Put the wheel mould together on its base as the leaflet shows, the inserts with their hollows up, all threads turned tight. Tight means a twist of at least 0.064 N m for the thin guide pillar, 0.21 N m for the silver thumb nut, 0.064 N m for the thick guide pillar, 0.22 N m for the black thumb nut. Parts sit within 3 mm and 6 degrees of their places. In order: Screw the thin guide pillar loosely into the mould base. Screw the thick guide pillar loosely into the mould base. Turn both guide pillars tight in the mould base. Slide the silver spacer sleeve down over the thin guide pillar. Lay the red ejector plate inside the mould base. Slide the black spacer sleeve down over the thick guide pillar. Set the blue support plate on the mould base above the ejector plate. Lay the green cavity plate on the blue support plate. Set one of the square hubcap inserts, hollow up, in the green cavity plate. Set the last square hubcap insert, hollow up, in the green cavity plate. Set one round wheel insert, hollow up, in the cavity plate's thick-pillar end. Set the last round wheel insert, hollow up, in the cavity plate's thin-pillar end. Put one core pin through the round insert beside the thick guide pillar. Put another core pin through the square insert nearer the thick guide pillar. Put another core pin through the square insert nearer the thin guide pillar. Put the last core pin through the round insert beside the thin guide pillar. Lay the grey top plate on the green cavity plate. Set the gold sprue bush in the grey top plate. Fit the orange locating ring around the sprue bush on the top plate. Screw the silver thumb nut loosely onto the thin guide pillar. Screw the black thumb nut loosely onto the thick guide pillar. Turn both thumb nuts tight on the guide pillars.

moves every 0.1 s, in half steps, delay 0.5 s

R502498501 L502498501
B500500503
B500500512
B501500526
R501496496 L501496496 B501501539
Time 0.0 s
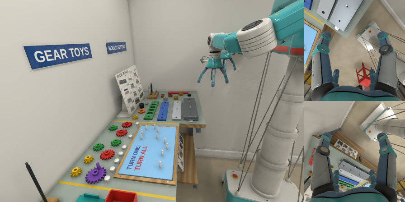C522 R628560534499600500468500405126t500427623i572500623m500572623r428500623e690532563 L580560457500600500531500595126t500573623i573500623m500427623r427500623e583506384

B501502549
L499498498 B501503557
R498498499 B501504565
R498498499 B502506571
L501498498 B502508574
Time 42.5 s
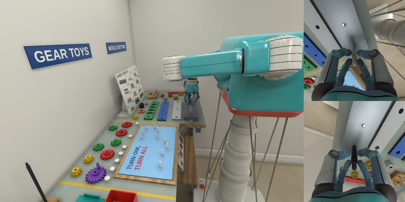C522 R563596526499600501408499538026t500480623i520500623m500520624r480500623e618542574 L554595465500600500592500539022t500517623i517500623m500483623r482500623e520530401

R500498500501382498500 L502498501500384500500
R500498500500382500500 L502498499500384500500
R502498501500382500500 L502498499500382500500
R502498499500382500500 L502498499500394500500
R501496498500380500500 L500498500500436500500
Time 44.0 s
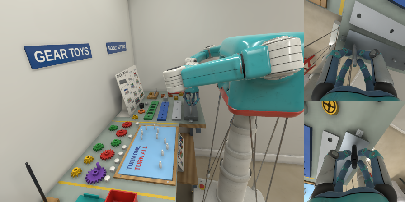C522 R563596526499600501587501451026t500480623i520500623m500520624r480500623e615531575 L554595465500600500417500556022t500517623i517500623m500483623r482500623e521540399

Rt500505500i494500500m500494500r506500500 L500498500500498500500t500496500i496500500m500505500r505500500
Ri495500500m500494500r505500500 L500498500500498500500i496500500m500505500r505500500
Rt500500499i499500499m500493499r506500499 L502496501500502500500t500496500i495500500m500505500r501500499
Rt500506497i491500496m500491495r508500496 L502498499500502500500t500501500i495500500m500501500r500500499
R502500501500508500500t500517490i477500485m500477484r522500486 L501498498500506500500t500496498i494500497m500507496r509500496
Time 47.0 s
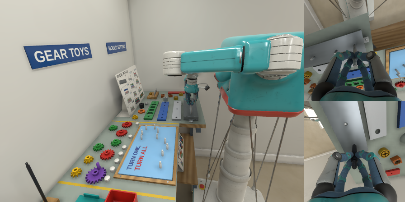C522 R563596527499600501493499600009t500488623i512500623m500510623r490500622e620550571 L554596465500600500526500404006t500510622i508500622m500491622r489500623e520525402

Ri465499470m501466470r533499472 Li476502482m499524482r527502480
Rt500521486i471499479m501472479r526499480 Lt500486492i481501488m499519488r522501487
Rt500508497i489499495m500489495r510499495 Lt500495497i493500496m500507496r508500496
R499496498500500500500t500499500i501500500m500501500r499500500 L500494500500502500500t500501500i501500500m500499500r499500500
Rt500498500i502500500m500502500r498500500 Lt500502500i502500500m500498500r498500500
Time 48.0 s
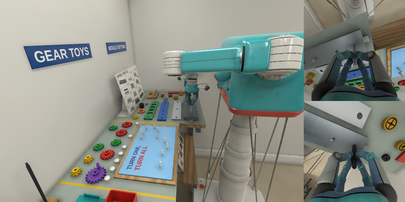C522 R564596527499600500555500584013t500486624i514500624m500512624r488500623e621554570 L554596465500600500525500403010t500513623i510500623m500490623r488500624e520525403

R502496501500380500500i501500500m500502500 L501498498500382500500m500498501
R501498498501380498500m500500501 L501498498498382499500
R501498498501380498500 L502498499501382498500
R500496500500382500500 L502498501500382500500
R502496501500382500500 L500498500500382500500
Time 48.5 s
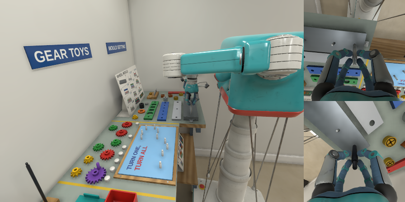C522 R563596526499600501489499599025t500481623i519500623m500519622r481500623e620548572 L554595465500600500580500440020t500517623i516500623m500484623r483500623e520528402

R502498501500382500500 L502498499500384500500
R502498499501382498500 L501498498500384500500
R501496498501382498500 L501498498500384500500
R500498500501382498500 L501498498501382498500
R500498500500382500500 L502498501501382498500
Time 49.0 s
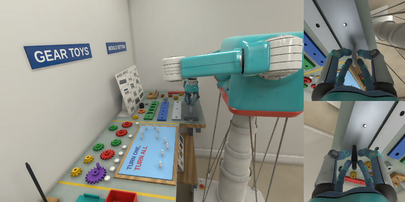C522 R563596526499600501406499534026t500481623i520500623m500520623r480500623e618541574 L554595465500600500590500544022t500518623i517500623m500483623r482500623e520531401

R500498500498380499500 L500498500500382500500
R502496501500382500500 L502498499500384500500
R502498499501382498500 L502496499500382500500e505526497
R501498498501380498500 L501498498498390499500
R500498500500382500500 L501498498498432499500
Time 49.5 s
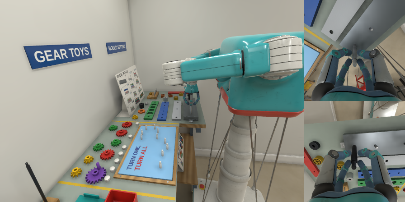C522 R563596526499600501427500432026t500481623i520500623m500520623r480500623e617536575 L554595465501600500503500600022t500518623i517500623m500483623r482500623e520535400

R502496501500382500500 L502498501500476500500
R502496499500382500500
R501498498500390500500
R500498500500430500500 L501498498500500500500
hold
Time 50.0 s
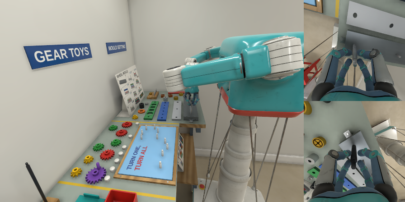C522 R563596526499600501528501404026t500481623i520500623m500520623r480500623e616533575 L554596464500600500416500554022t500518623i517500623m500483623r482500623e521540399

hold
R502498501500500500500
hold
hold
R501498498500502500500t500503500i496500500m500495500r504500500 Lt500497501i497500501m500504500r505500500
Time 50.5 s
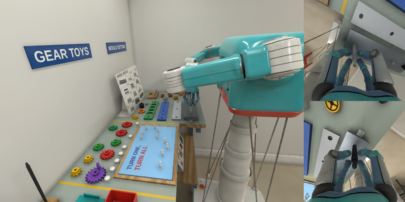C522 R563596526499600501591501459026t500481623i520500623m500520623r480500623e615530575 L554596464500600500414500550022t500518623i517500623m500483623r482500623e521540399

Rt500504500i495500500r505500500 L502496501500502500500t500496501i496500501m500505500
Rt500504500i495500500m500494500r505500500 Lt500495500i495500500m500506500r506500500
R502496501t500504501i495500500m500494500r506500500 L502498501500500500500t500494500i494500500m500506500r506500500
Rt500504501i495500500m500494500r506500500 Lt500494500i494500500m500506500r506500500
Rt500505500i494500500m500494500r506500500 Lt500499500i494500500m500506500r501500500
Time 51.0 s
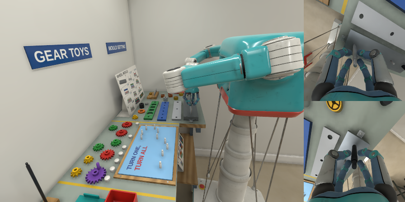C522 R563596526499600501591501459025t500481623i520500623m500520623r481500623e615530575 L554596464500600500414500550022t500518623i517500623m500483623r482500623e521540399

Rt500505497i493500496m500492496r507500496 Lt500497499i497500499m500503499r504500499
R500498500500506500500t500515490i478500485m500478485r522500485 L501500498500506500500t500487493i484500490m500517489r518500489
R500500500500546500500t500524483i467500473m500467472r532500473 L500500500500546500500t500477485i471500478m500529477r531500477
R500498500500592500500t500526481i465500470m500465469r535500470 L500498500499590502500t500475482i469500473m500532472r534500472
R502496501500612500500 L502496501502610501500t500480486i474500480m500527479r529500479
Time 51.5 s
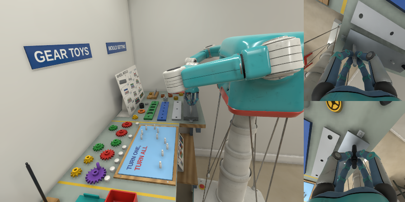C522 R563596526499600501591501458013t500486624i514500624m500513624r487500624e615530575 L554595465501600500414500551009t500511624i511500624m500489624r488500625e521540399

R502496501502616501500i466500471r534500471 L502496501502614501500i475500481m500527480
R502496499502616501500 L502496501500614500500
R502496499499618502500 L502496501499616502500t500480487
R504496499499618502500 L502496501502616501500
R504496499500616500500 L502496501502614501500t500479486i473500479m500528478r530500477
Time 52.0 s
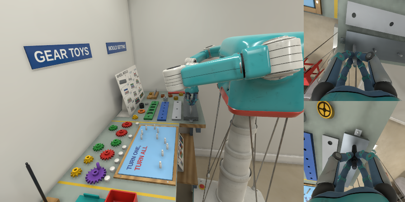C522 R563596526499600500564501423009t500488623i512500622m500511623r489500623e616532575 L554596464500600500444500583006t500510623i509500623m500491623r490500623e521537400

R504496499500616500500 L504496501499616502500t500480487i475500481m499527480r528500479e501490504
R504496499500618500500 L504496501499616502500
R504496499500616500500 L502496499500614500500m499527480
R504496499500616500500 L502496499500614500500t500478485i471500478m499530476r531500476
R505496497500616500500e506524495 L502496499502616501500t500480487i474500481m499527480r528500479
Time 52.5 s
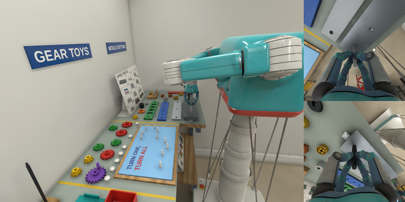C522 R563596526499600501472500404009t500488622i512500622m500511623r489500623e617535575 L553596465500600500536500593006t500510623i509500623m500491623r490500623e520533400

R503496497499616502500 L502496499502616501500t500479486i473500479m499528478r530500478
R503496497499618502500 L502496499499616502500t500480487i475501481m499527480r528501479
R503496497500616500500 L502496501499614502500m499527480
R503496497500616500500 L502496501500616500500m499527480
R503496497500616500500 L501496498502608501500
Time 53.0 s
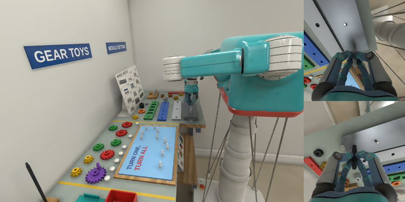C522 R563596527499600501400500491009t500488622i512500622m500511623r489500623e618540574 L554596465500600500600500503006t500510623i509500623m500491623r490500623e520529401

R503496497499618502500 L500496500502568501500
R502496499499618502500
R501496498500616500500 Lt500479486i473501479m499528478r529501478
R501496498500608500500 Lt500476483i470501475m499531474r532501474
R501496498500570500500 Lt500474481i467501472m499534470r535501470
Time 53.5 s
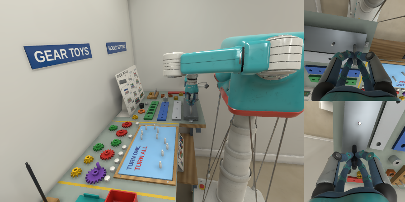C522 R563596527499600501437499577009t500488622i512500622m500511623r489500623e619545573 L554596465501600500559499419006t500510623i509500623m500491623r490500623e520526402

Lt500473479i466501470m499535468r536501468
R501496498502504501500 L500494500500500500500i466501470m499535468r536501468
Lt500474480i466501470m499535468r536501468
hold
Rt500519488i472500481m500472479r527500480 Lt500479486i473501479m499528478r529501478
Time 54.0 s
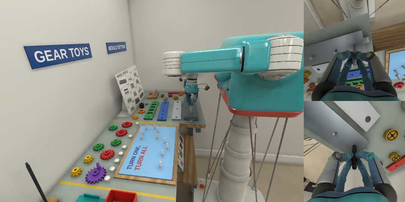C522 R563596527500600500543500590009t500488622i512500622m500511623r489500623e620553570 L554596465501600500532500405006t500510623i509500623m500491623r490500623e520525402

Rt500507497i489500495m500489495r510500495 Lt500492496i490500494m500511494r511500494
R501496498499502502500t500499500i501500500m500501500r499500500 L500494500500502500500t500501500i501500500m500499500r499500500
Rt500498500i502500500m500502500r498500500 Lt500502500i502500500m500498500r498500500
R502496501500490500500t500497499i503500499m500502499r497500499 L500496500500490500500t500503499i502500499m500497499r497500499
R502498501501448498500t500496499i503500499m500503499r497500499 L501498498500450500500t500503499i503500499m500496499r497500499
R500498500501406498500t500495500i505500500m500506499r494500500 L502498499500408500500t500506500i507500500m500493500r494500500
